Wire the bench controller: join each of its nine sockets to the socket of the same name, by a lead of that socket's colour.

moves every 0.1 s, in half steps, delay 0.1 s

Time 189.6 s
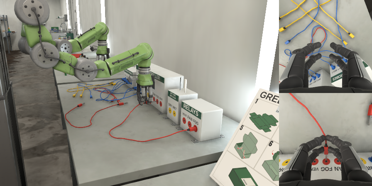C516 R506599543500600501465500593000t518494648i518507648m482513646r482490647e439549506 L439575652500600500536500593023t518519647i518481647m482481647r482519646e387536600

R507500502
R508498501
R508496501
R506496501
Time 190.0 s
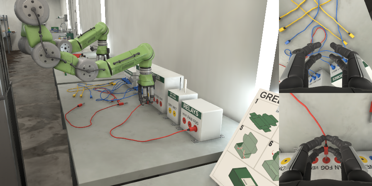C516 R508599544501600501464500593000t518494648i518507648m482513646r482490647e440549507 L439575652500600500536500593023t518519647i518481647m482481647r482519646e387536600

R503494500
R502494499
hold
hold
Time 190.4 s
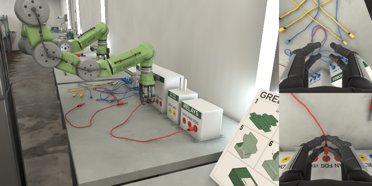C516 R509598544501600501464500593000t519494648i518507648m482513646r482490647e442548507 L439575652500600500536500593023t518519647i518481647m482481647r482519646e387536600

R504498499500500500500t500527484i500461473m500464479r500535478
R512498503498500501500t500537472i500449455m500452463r500547461
R516498505500500503500t500538470i500448452m500450460r500549458
R520496507t500538470
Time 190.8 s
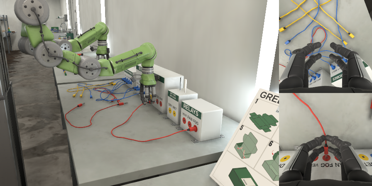C516 R511598545500600500464500593000t519495647i518506648m482512646r482490646e443547508 L439575652500600500536500593023t518519647i518481647m482481647r482519646e387536600

R519498506500500500500i500449452m500451460r500549458
R518498504
R522496506
R529496509
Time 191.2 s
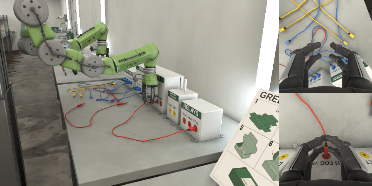C516 R513598546499600500464500593000t519495647i518506648m482512646r482490646e447545509 L438575652500600500536500593023t518519647i518481647m482481647r482519646e387536600

R522498506
hold
R504496499
R498496497
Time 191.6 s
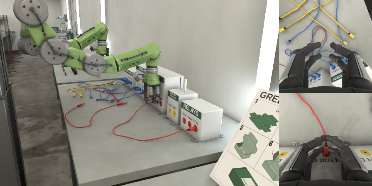C516 R515598547499600500464500593000t519495647i518506648m482512646r482490646e449544511 L438575652500600500536500593023t518519647i518481647m482481647r482519646e387536600

hold
hold
hold
Rt500538471i500449453
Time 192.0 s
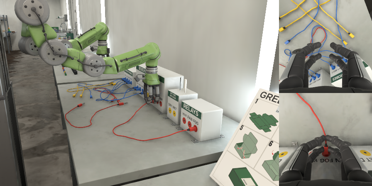C516 R515598547499600500464500593000t519495647i518506648m482512646r482490646e448544510 L439575652500600500536500593023t518519647i518481647m482481647r482519646e387536600

Rt500528480i500460468m500461473r500539472
R502496499t500505494i500487490m500484492r500514492
Rt500489499i500510498m500504500r500493499
R500494497t500487500i500514500m500507500r500490500
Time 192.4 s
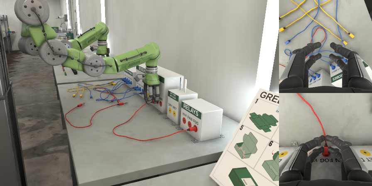C516 R515598547499600500464500593000t518493646i518506646m482513646r482489646e448544510 L439575652500600500536500593023t518519647i518481647m482481647r482519646e387536600

R496486498t500486501i500516501m500507500r500490500
R474472494t500494501i500508501r500494501
R446460494t500499500i500502500m500501500r500499500
R414464511500496500500t500502500i500499500
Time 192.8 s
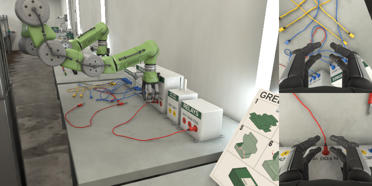C516 R512594546500600500464500593025t518479647i518520646m482520646r482480646e446544510 L439575652500600500536500593023t518519647i518481647m482481647r482519646e387536600

R390478533500492500500r500501500
R382496549498488501500
R384512555500484503500
R391526554500484503500
